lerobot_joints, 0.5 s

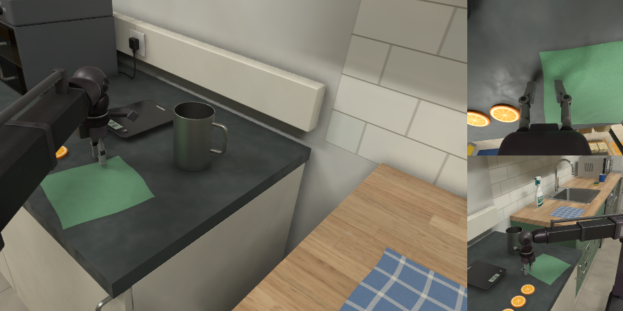R joints 52 153 145 0 -90 50, 532 -610 876, -1 0 -100, -98 20 1, 29. Torso joints 571. Camera -189 -206 1398, 51 -68 -53, -76 -65 9
{"j1.pos": 51.6, "j2.pos": 153.0, "j3.pos": 145.1, "j4.pos": -0.3, "j5.pos": -90.2, "j6.pos": 49.9, "grip.pos": 42, "t1.pos": 571.2}

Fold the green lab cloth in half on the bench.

{"j1.pos": 51.6, "j2.pos": 153.4, "j3.pos": 145.5, "j4.pos": -0.4, "j5.pos": -90.5, "j6.pos": 49.9, "grip.pos": 42, "t1.pos": 566.4}
